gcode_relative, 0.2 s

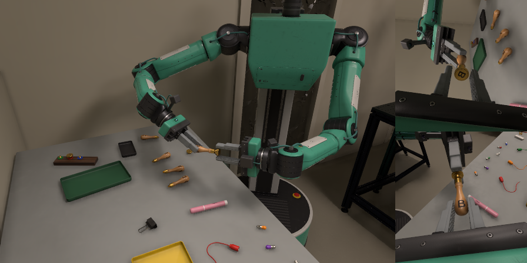R 599 -304 162, 30 81 -50, 95 -26 16, 23. L 620 -225 164, -25 -96 -9, 13 5 -99, 32. Camera 1377 -167 642, -87 -15 -47, -17 99 0

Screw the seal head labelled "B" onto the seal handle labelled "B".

T1 G91 G1 X0.0 Y0.0 Z0.0 A0.0 B0.0 C0.0 S0.1
T2 G91 G1 X0.6 Y0.6 Z0.2 A6.8 B23.1 C3.5 S31.6
